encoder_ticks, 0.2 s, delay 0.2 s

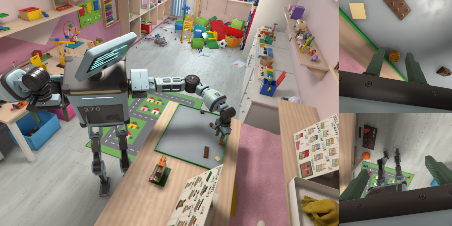R joints 141 35 -78 97 -59 114 -108, 399 -164 426, 0 0 -100, 0 -100 0, 110. L joints 73 95 -63 70 97 -82 -106, 313 741 99, -1 -1 -100, -99 -17 1, 40. Torso joints 459. Base. Camera 1150 167 1081, -73 19 -65, 19 98 8
3650,2441,1166,3151,1381,3349,822,110,2876,3128,1330,2839,3146,1114,848,40,459,0,0,2048

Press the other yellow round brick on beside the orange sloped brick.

3650,2441,1166,3150,1381,3350,821,110,2852,3079,1315,2682,3161,1144,671,40,459,0,0,2048
